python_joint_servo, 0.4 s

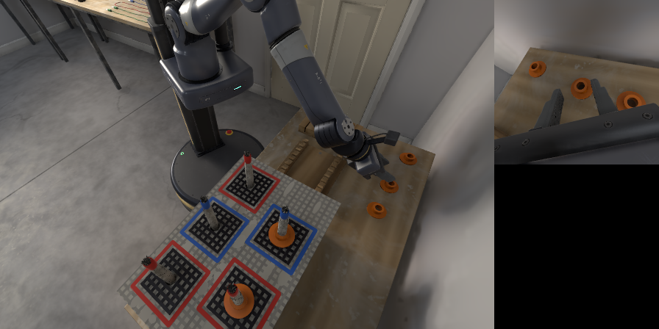R joints -12 70 64 -99 -32 -111, 698 261 78, 43 63 -65, 82 -57 -1, 44. Torso joints 473. Base. Camera 849 -227 609, -56 27 -79, 50 86 -6
arm.servo_j([-0.217, 1.229, 1.109, -1.720, -0.559, -1.936])
arm.gripper.move(0.044)
torso.move(0.473)
base.move(0.000, 0.000, 0.000)

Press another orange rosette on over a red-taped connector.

arm.servo_j([-0.221, 1.268, 1.067, -1.721, -0.564, -1.937])
